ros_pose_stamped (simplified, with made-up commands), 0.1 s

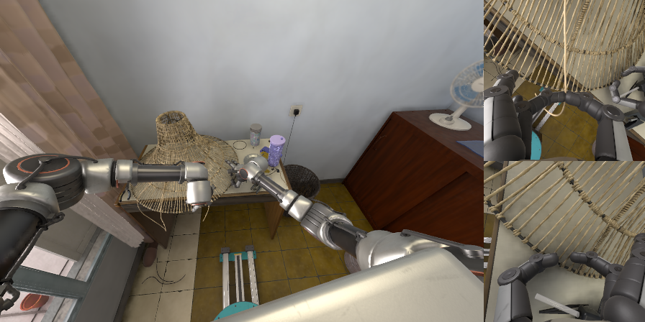R 710 -101 20, 43 50 -76, 88 -5 47, 16, tips 0 -17 129, 23 102 130, 0 16 131, -23 102 130. L 581 49 92, 53 2 -85, 42 -88 24, 0, tips 0 9 129, 23 -77 145, 0 -3 131, -23 -78 145. Base. Head -14 45. Camera 129 -19 740, 69 -17 -71, -24 -97 0
right_pose: {position: {x: 0.7095, y: -0.1012, z: 0.0204}, orientation: {x: -0.633, y: -0.691, z: -0.349, w: 0.011}}
right_gripper: {position: 0.0156}
right_thumb: {thumb_x: 0.0000, thumb_y: -0.0173, thumb_z: 0.1287}
right_index: {index_x: 0.0230, index_y: 0.1020, index_z: 0.1296}
right_middle: {middle_x: 0.0000, middle_y: 0.0160, middle_z: 0.1305}
right_ring: {ring_x: -0.0230, ring_y: 0.1020, ring_z: 0.1296}
left_pose: {position: {x: 0.5814, y: 0.0492, z: 0.0921}, orientation: {x: 0.930, y: 0.240, z: 0.272, w: 0.059}}
left_gripper: {position: 0.0000}
left_thumb: {thumb_x: 0.0000, thumb_y: 0.0092, thumb_z: 0.1293}
left_index: {index_x: 0.0230, index_y: -0.0775, index_z: 0.1451}
left_middle: {middle_x: 0.0000, middle_y: -0.0030, middle_z: 0.1309}
left_ring: {ring_x: -0.0230, ring_y: -0.0781, ring_z: 0.1451}
base: {forward: 0.0000, left: 0.0000, turn_left: 0.000}
head: {pan: -0.244, tilt: 0.784}

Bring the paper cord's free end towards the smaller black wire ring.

right_pose: {position: {x: 0.7096, y: -0.1013, z: 0.0178}, orientation: {x: -0.633, y: -0.691, z: -0.350, w: 0.010}}
right_gripper: {position: 0.0172}
right_thumb: {thumb_x: 0.0000, thumb_y: -0.0192, thumb_z: 0.1306}
right_index: {index_x: 0.0230, index_y: 0.1022, index_z: 0.1295}
right_middle: {middle_x: 0.0000, middle_y: 0.0160, middle_z: 0.1307}
right_ring: {ring_x: -0.0230, ring_y: 0.1022, ring_z: 0.1295}
left_pose: {position: {x: 0.5553, y: 0.0342, z: 0.1043}, orientation: {x: 0.929, y: 0.264, z: 0.246, w: 0.081}}
left_gripper: {position: 0.0006}
left_thumb: {thumb_x: 0.0000, thumb_y: 0.0028, thumb_z: 0.1251}
left_index: {index_x: 0.0230, index_y: -0.0780, index_z: 0.1450}
left_middle: {middle_x: 0.0000, middle_y: 0.0071, middle_z: 0.1242}
left_ring: {ring_x: -0.0230, ring_y: -0.0778, ring_z: 0.1454}
base: {forward: -0.0002, left: 0.0000, turn_left: 0.000}
head: {pan: -0.243, tilt: 0.784}
